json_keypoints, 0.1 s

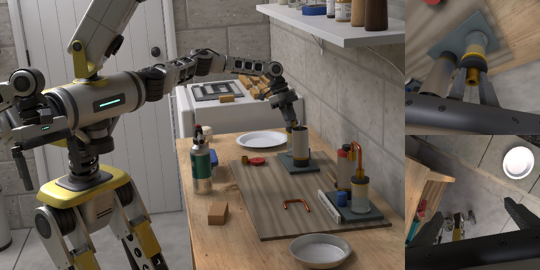R 339 -360 346, 22 -1 -97, -9 -100 -1, 110. L 238 747 156, 38 -2 -93, 5 100 0, 22. Base. Camera 1368 -1006 772, -64 71 -29, 75 65 -8
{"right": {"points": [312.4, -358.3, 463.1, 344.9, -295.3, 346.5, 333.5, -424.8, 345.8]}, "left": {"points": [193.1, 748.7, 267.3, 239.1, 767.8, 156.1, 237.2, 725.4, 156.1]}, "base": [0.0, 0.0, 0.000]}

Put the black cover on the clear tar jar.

{"left": {"points": [193.2, 748.6, 261.3, 238.9, 763.9, 150.1, 237.4, 729.3, 150.1]}, "base": [0.0, 0.1, 0.000]}
